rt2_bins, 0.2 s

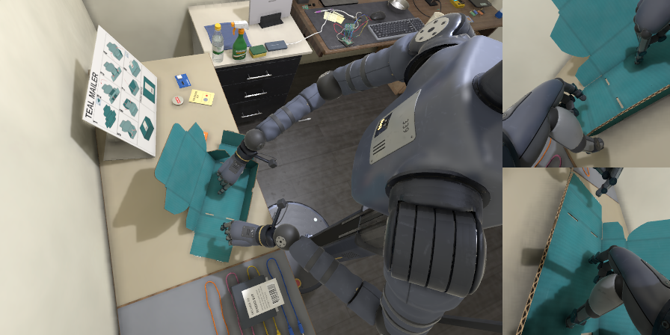R 441 26 838, 26 -3 -97, 12 99 0, 70, tips 15 -12 123, 15 104 124, 6 44 75, -10 40 66, -22 39 60. L 332 203 878, 19 3 -98, -96 -19 -19, 51, tips 15 -2 124, 15 -91 126, 6 -43 75, -10 -40 66, -21 -39 59. Base. Camera 313 380 1747, 6 -44 -90, -92 -38 12

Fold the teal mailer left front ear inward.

0 126 128 114 128 128 129 68 128 128 128 128 128 128 128 128 128 128 128 128 128 128 128 128 128 126 128 128 130 121 128 128 128 128 128 128 128 128 128 128 128 128 128 128 128 128 128 128
